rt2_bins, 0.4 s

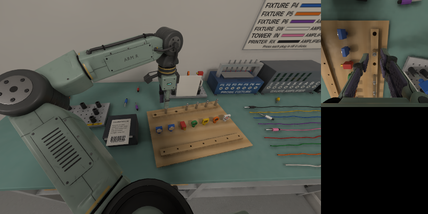R 610 -139 100, 0 1 -100, 100 -4 0, 28. Base. Camera 235 -21 452, 69 -18 -70, -25 -97 0

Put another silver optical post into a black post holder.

0 128 125 124 128 128 128 196 128 128 128
